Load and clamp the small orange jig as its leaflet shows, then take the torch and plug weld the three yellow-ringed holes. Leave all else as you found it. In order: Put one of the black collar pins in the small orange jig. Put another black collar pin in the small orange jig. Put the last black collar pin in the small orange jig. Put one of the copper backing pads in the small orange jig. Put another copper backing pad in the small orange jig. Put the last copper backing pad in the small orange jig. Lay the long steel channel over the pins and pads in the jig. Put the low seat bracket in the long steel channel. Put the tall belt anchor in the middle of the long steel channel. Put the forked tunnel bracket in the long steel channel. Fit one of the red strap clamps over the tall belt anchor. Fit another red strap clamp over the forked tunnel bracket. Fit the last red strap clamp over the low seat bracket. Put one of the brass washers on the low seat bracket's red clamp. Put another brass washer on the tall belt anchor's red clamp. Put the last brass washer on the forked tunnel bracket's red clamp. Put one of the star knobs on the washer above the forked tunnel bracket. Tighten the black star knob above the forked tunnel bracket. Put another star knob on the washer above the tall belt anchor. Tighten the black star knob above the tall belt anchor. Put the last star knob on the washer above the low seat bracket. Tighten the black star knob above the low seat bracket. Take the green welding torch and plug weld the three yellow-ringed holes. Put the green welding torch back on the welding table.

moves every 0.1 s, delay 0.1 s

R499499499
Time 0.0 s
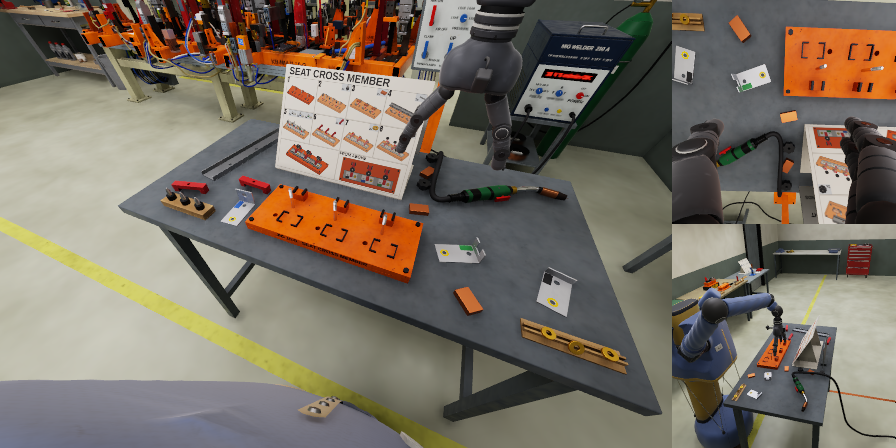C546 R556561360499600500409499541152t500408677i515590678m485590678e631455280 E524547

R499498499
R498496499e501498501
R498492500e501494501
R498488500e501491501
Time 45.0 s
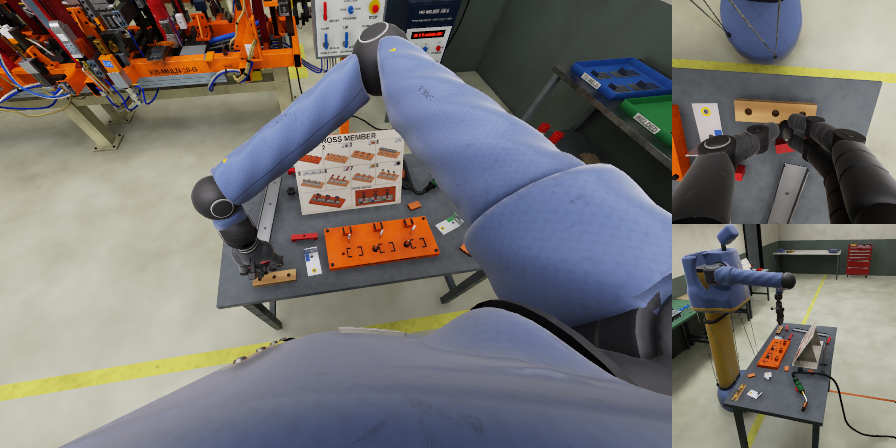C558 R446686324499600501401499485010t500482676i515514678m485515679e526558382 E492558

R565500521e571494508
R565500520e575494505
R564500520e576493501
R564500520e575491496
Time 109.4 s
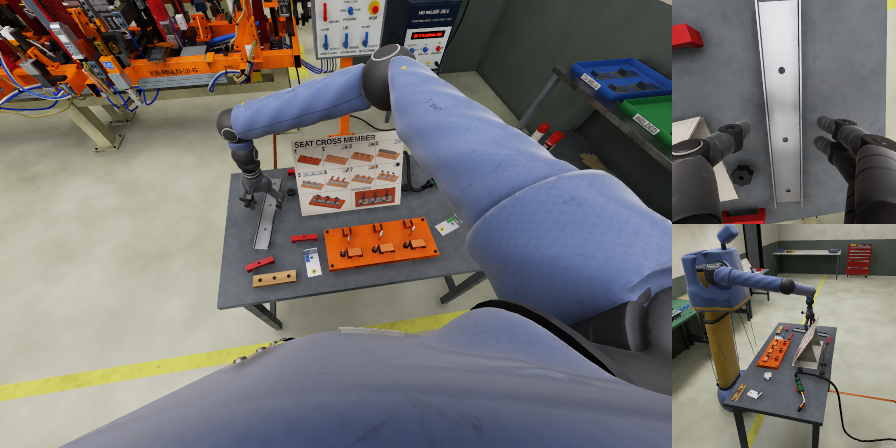C558 R431696394500600500401500514083t500446677i515552678m485552678e529567381 E492558

hold
R499507499
R499515499
R499520499
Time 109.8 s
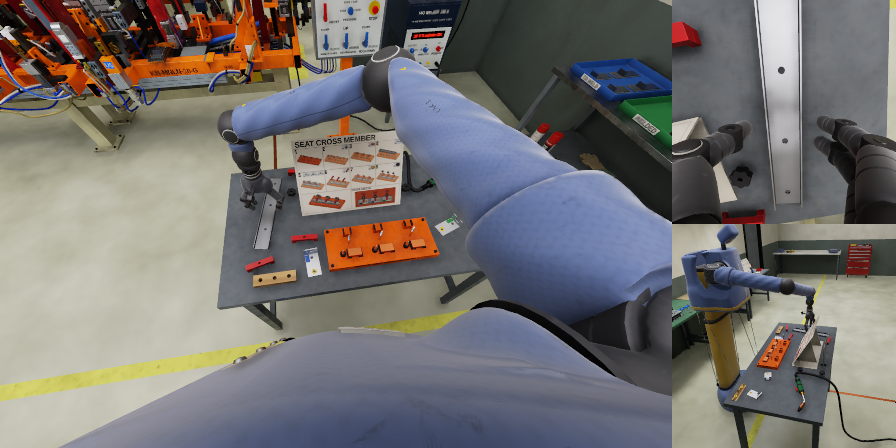C558 R431698394500600500401500514083t500446677i515552678m485552678e529568381 E492558

R499518499
R499515499
R499511499
R500506498
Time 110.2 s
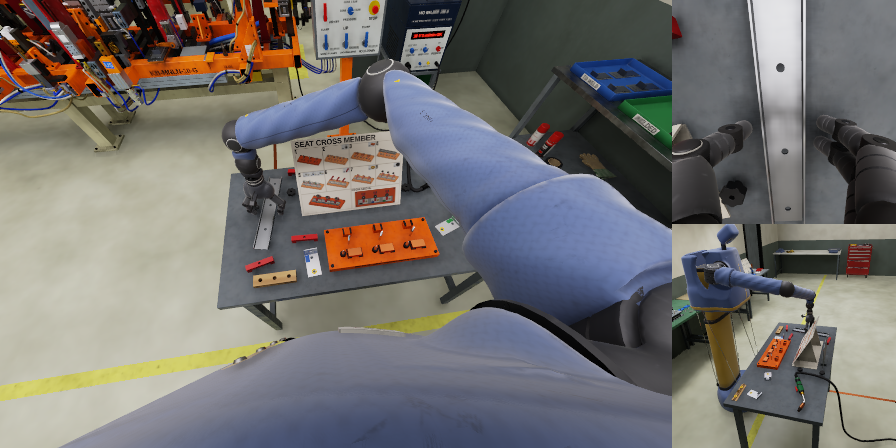C558 R430706394500600500401500514083t500446677i515552678m485552678e528574380 E492558

hold
R500503499500500499500
hold
hold
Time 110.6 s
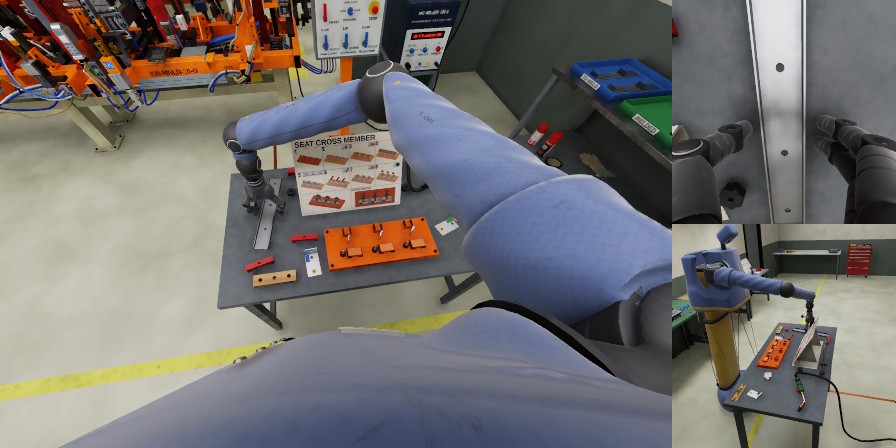C558 R430706395499600500401499514083t500446677i515552678m485552678e527574380 E492558

R500500499
R500498499t500499500
hold
hold
R500498498t500505500i500495500m500495500
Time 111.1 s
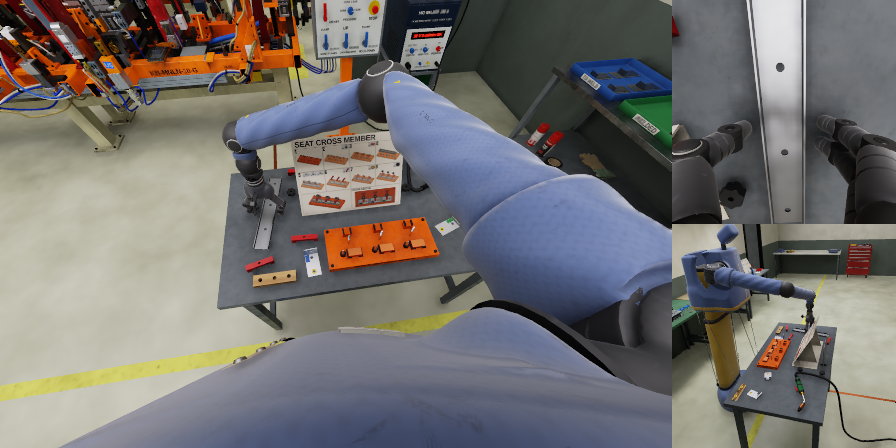C558 R430706394500600500401500514084t500446677i515552678m485553678e528574380 E492558

hold
Rt500505500i500495500m500495500
R499498499t500505500i500495500m500495500
Rt500505500i500495500m500495500
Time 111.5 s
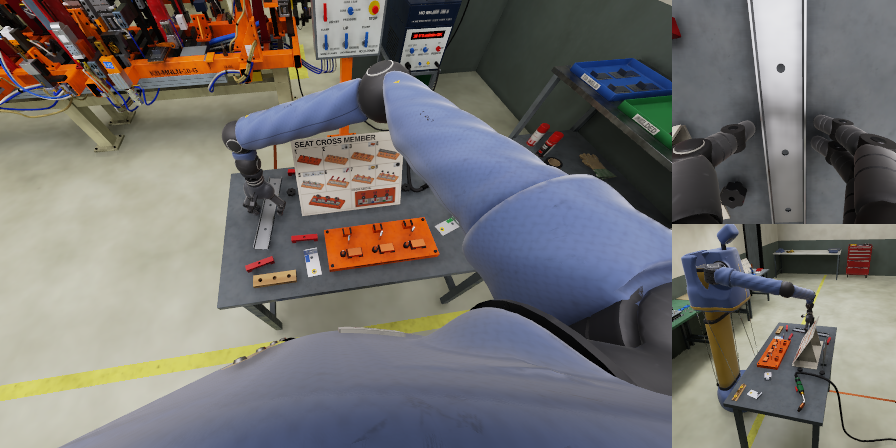C558 R431705394500600500401500514075t500450677i515548678m485548678e528574380 E492558

Rt500505500i500495500m500495500
Rt500505500i500495500m500495500
Rt500505500i500495500m500495500
Rt500505500i500495500m500495500
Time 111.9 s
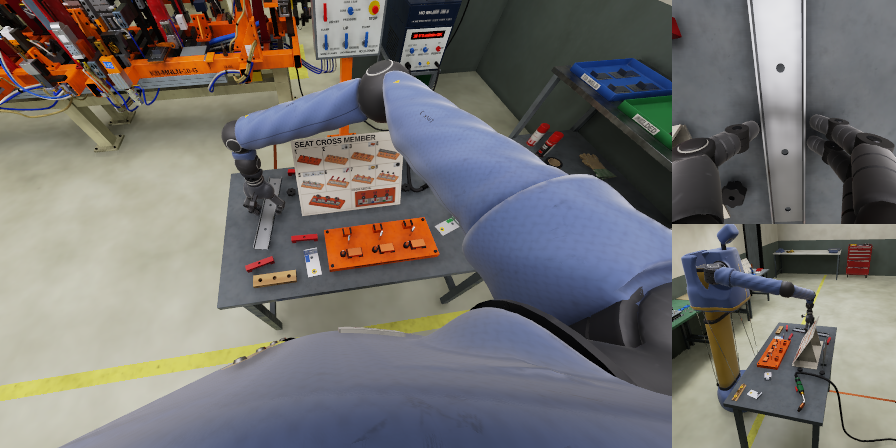C558 R430705394500600500401500514063t500456677i515542678m485542678e527574380 E492558

Rt500505500i500495500m500495500
Rt500505500i500495500m500495500
Rt500500499i500495500m500501500
Ri500495500
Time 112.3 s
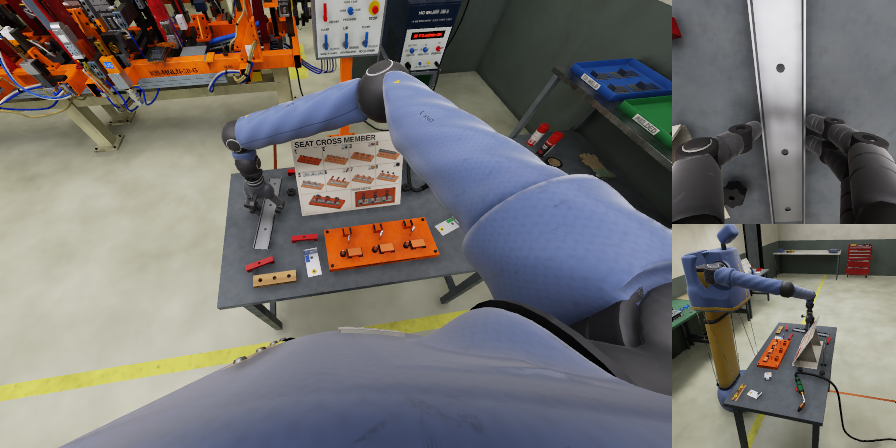C558 R430705394500600500401500514056t500460677i515537678m485540678e527574380 E492558

Rt500505499i500497499m500496499
Rt500514497i500492498m500489498
Rt500522495i500487496m500484497
Rt500523494i500484496m500483496
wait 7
R499497499503500500500
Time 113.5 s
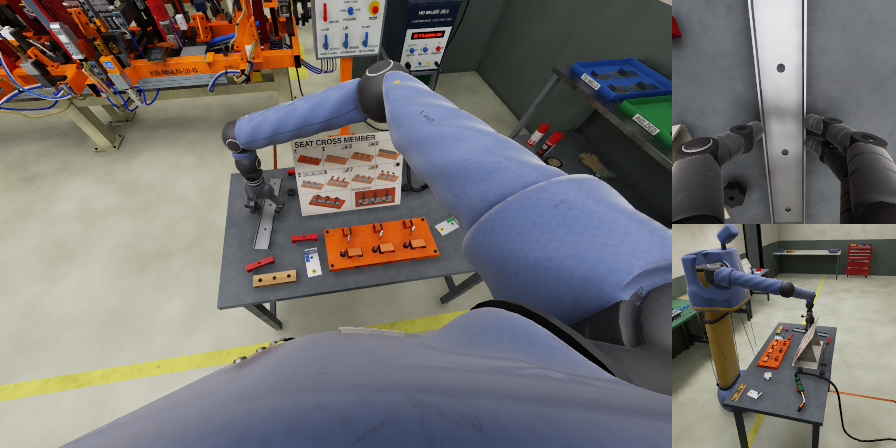C558 R431705394500600500401500513052t500462676i515535678m485539678e527574380 E492558

R499494498505500499500
R499492498506500499500e496491501
R499490498506500499500
R500482498505500499500
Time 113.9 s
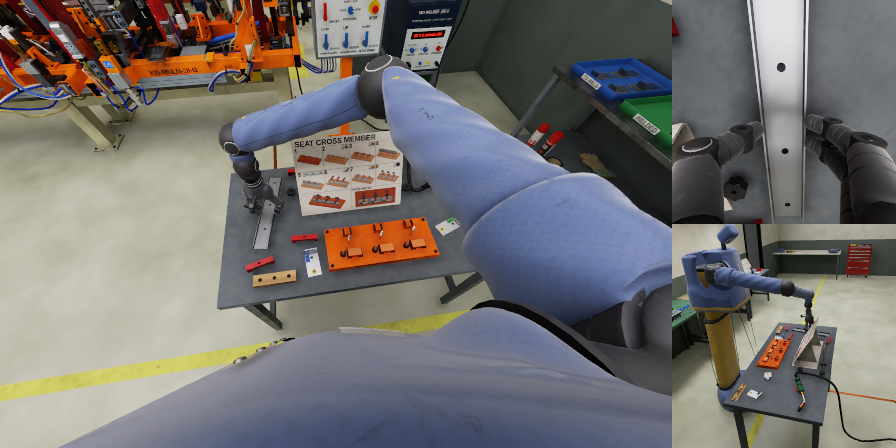C558 R430703394501600506401500513052t500462676i515535678m485539678e527571380 E492558

R501473497
R508465492500496500500
R518464485499491500500
R531472475499485499500e533477508
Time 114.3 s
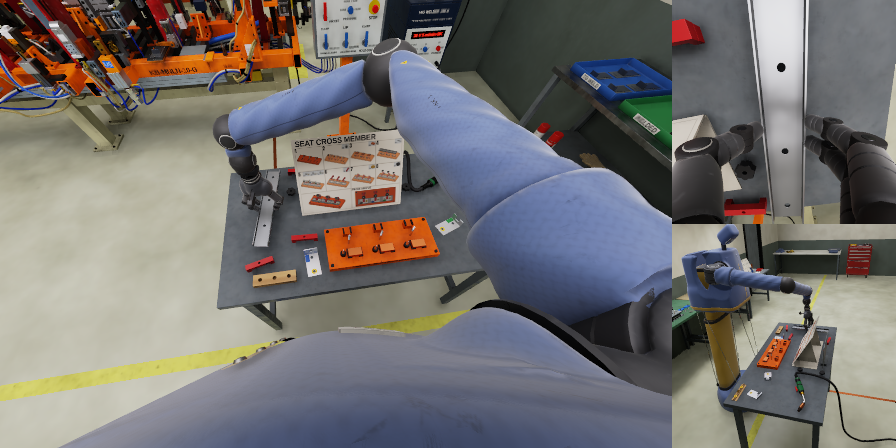C558 R433693392501600509400500510052t500462676i515535678m485539678e530565381 E492558

R543485466499480499500e539483507
R550491460499477499500e546487506
R553490458498475499500e546487504
R554491456498474499500
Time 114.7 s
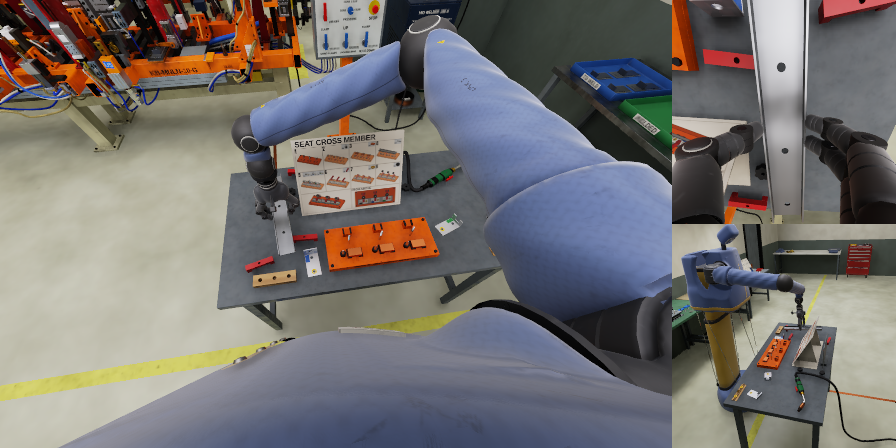C558 R451687378499600508402500480052t500462676i515535678m485539678e546557385 E492558

R553491456498474499500e547486501
R554491456499474499500e546487499
R553491458499475499500e546488498
R555492459499474499500e549491496
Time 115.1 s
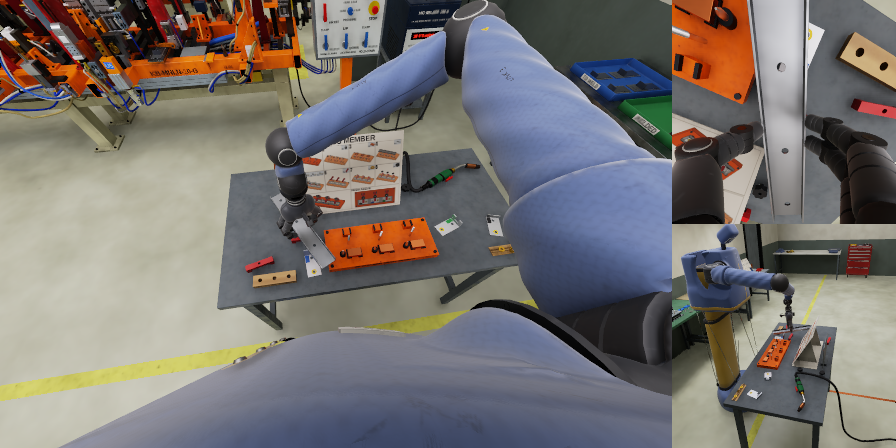C558 R473685361496600506416500446052t500462676i515535678m485539678e565552385 E492558

R558491463499473499500e554492493
R561490473499473500500e564489489
R564490483499474500500e573489483
R564490493499475500500e578488477
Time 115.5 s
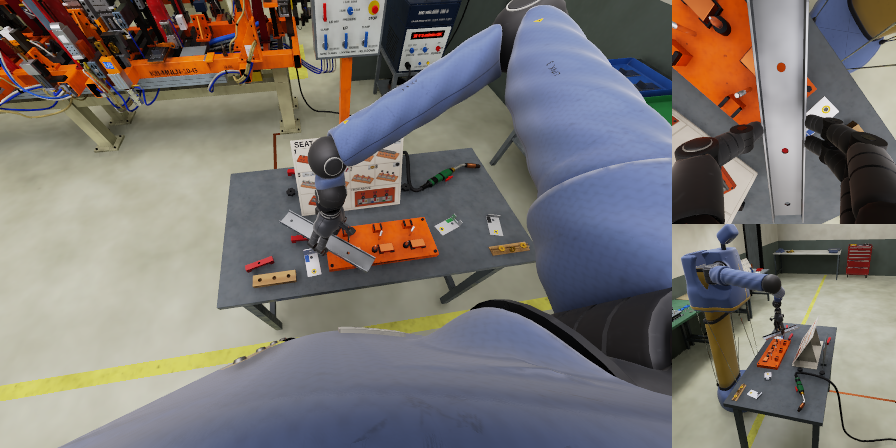C558 R498682348494600504443500418052t500462676i515535678m485539678e587548383 E492558

R562491500499476500500e580491471
R561491504500477501500e580490465
R560490505500477501500e579491459
R558492504500478501500e573492456
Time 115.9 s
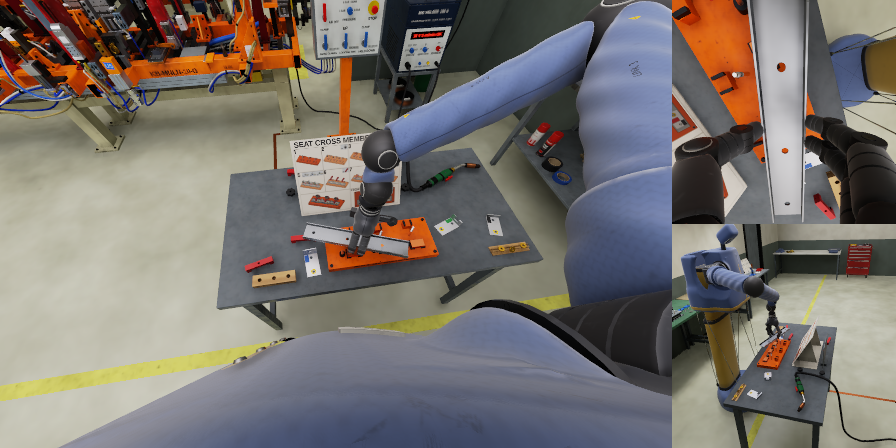C558 R524679348492600502474500403052t500462676i515535678m485539678e618543371 E492558

R554494504500480501500e567496454
R541504504501484501500e553510461
R527518502501489500500e537526471
R513523501500495500500e520526484
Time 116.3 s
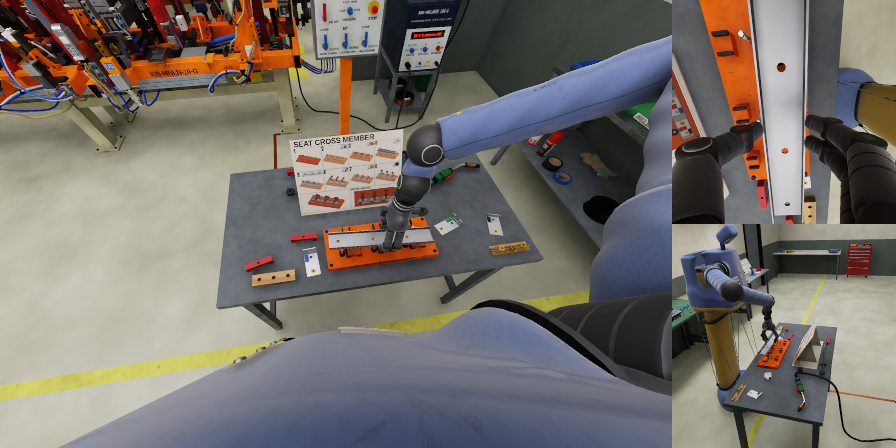C558 R544680350491600500501500400052t500462676i515535678m485539678e645543355 E492558

R504519500
R499509499
hold
hold
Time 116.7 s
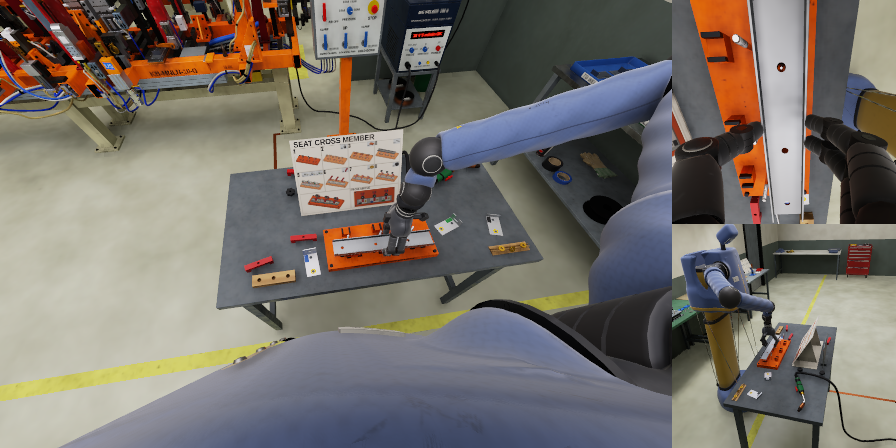C558 R546688350491600499504500400052t500462676i515535678m485539678e648551351 E492558

hold
hold
hold
R499499500500499498500
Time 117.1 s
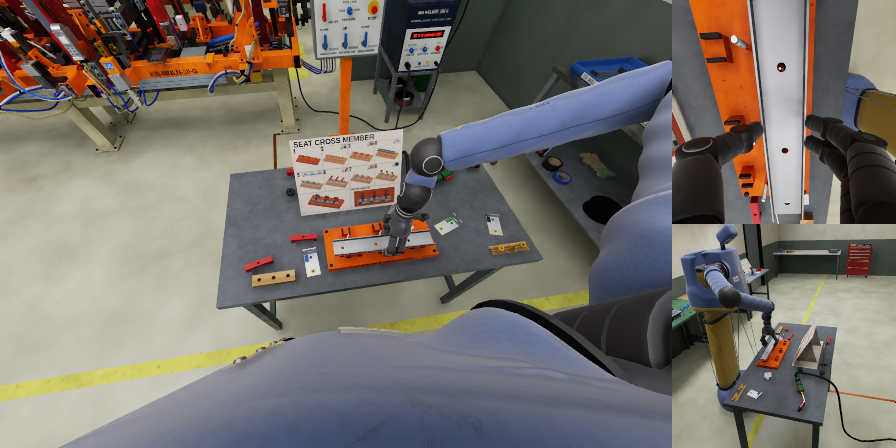C558 R546688350491600500504500400052t500462676i515535678m485539678e649551352 E492558

R499501500500499497500
R499503499500499497500
R499504499
R499504499500500500500
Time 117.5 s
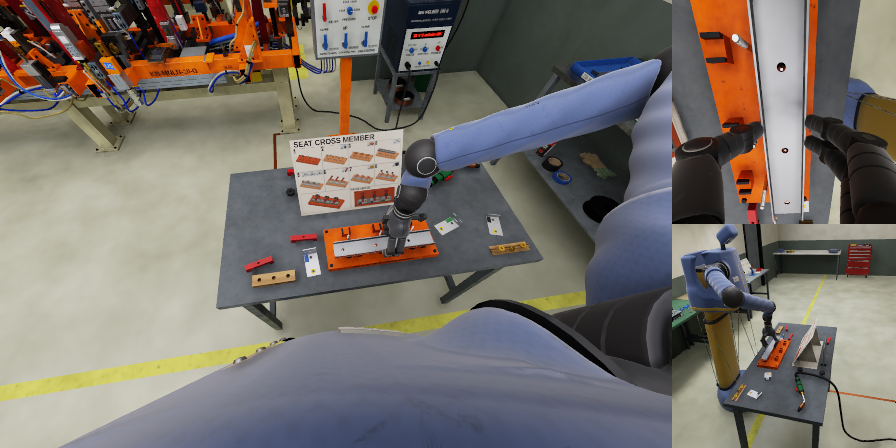C558 R546690350495600499505500400052t500462676i515535678m485539678e645551354 E492558

R500504499
R500504498
R499505498
R499505499
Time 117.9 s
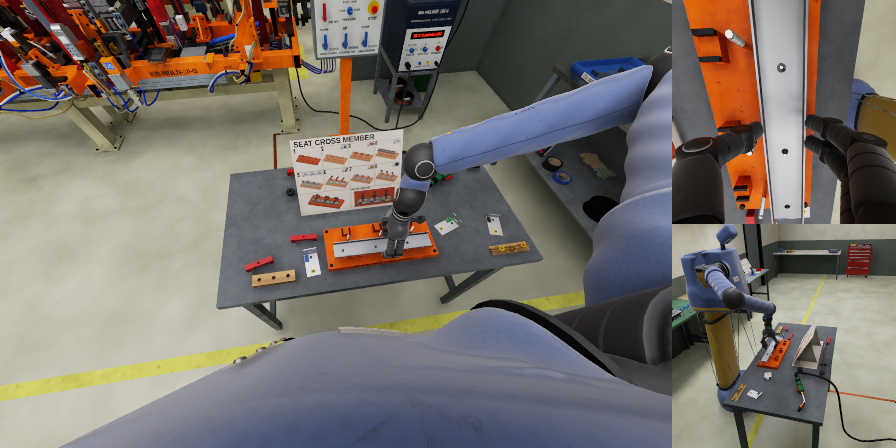C558 R546693350494600499505499400052t500462676i515536678m485539678e645553355 E492558

R499504499
hold
R500498499
hold
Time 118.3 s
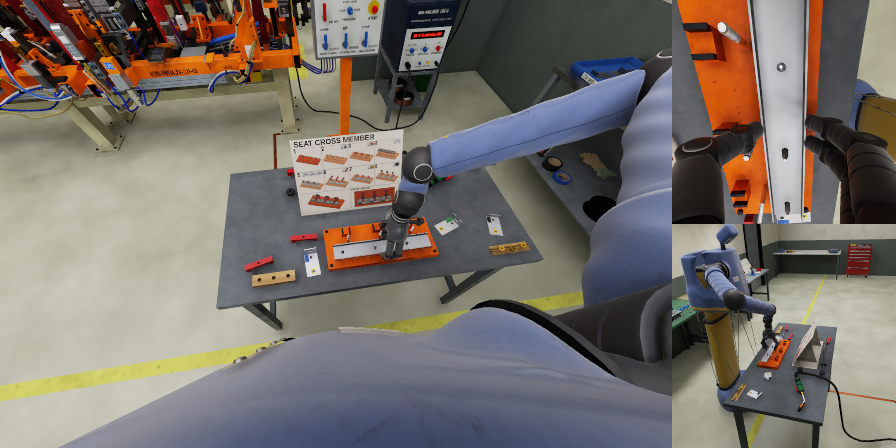C558 R546695350495600499505499400052t500462676i515536678m485539678e644555355 E492558

hold
R500500499t500510498i500492498m500491498
Rt500501500i500499500m500499500
Rt500498500i500501500m500502500
Rt500497500i500503500m500503500
Rt500497500i500504500m500504500
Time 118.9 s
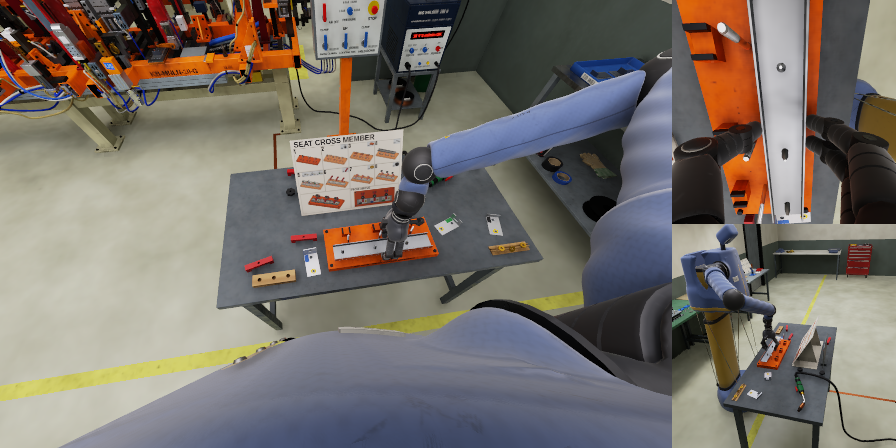C558 R546695351494600499505500400056t500460676i515537678m485540678e645556355 E492558

Rt500492500i500510500m500507500
Rt500492500
hold
hold
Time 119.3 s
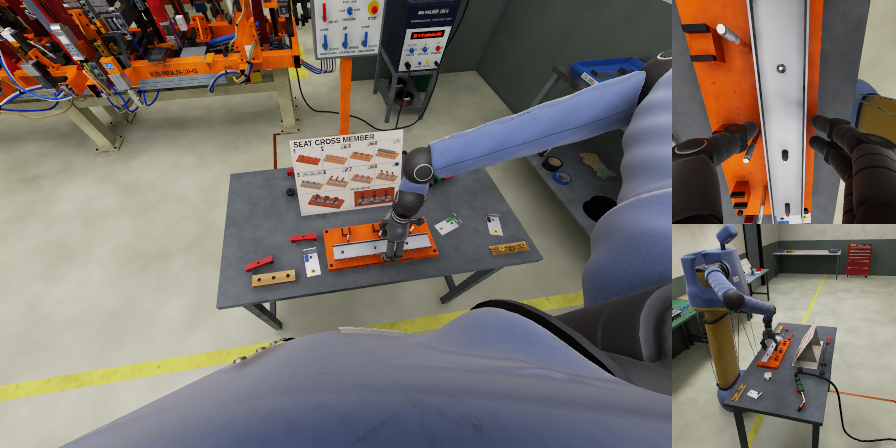C558 R546695351494600499505499400071t500453676i515546678m485547678e645556355 E492558

hold
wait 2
R499487499t500509500i500492500m500492500
R502475500t500512500i500488500m500488500e507482494
R514468504500501499500t500512500i500488500m500488500
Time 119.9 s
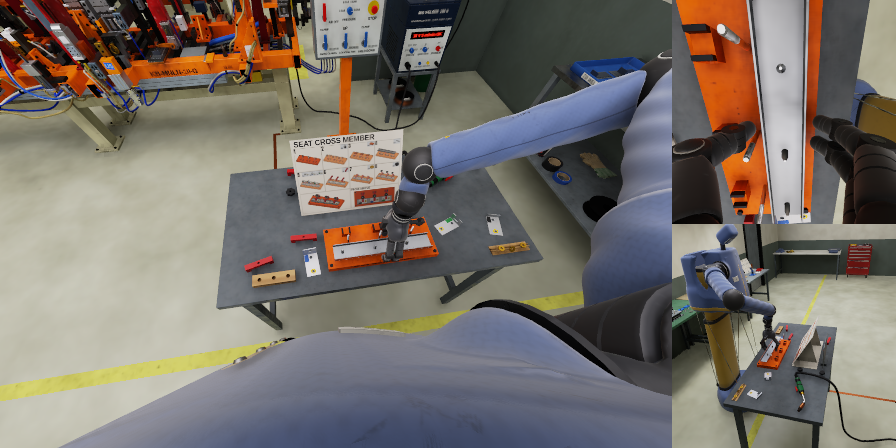C558 R546694350494600499505499400071t500452676i515546678m485547678e645555354 E492558

R528469508499501499500t500512500i500488500m500488500
R545480514498502500500t500512500i500488500m500488500
R557490519497503500500t500512500i500488500m500488500
R561497520497503499500t500507500i500493500m500493500
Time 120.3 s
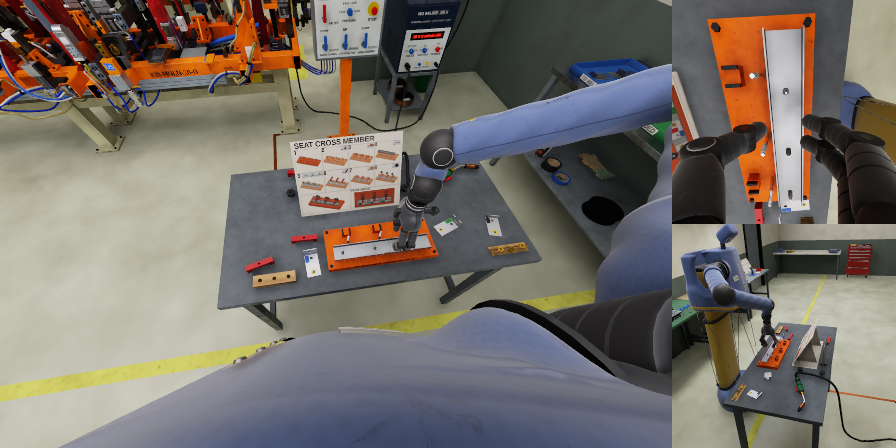C558 R558684354495600498503499400041t500468676i515531678m485531678e657548344 E492558

R560497521498503499500t500505499i500496499m500496499e537506453
R560497521498502498500t500502500i500497500m500497500
R561497520497502498500t500504499i500496499m500496499
R560495521498503499500t500511497i500491498m500491498
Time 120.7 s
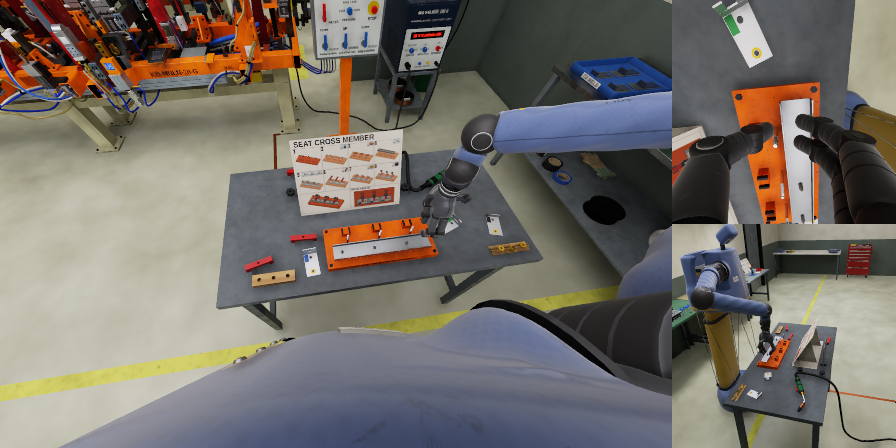C558 R583682363495600495499494400025t500476676i515524678m485524678e672547324 E492558

R560496521498503499500t500501500i500499500m500499500
R561497521498503498500t500506498i500495499m500495499e513498477
R561497520498503498500t500495502i500502501m500502501e509498482
R561497521498503498500i500502501e507499486
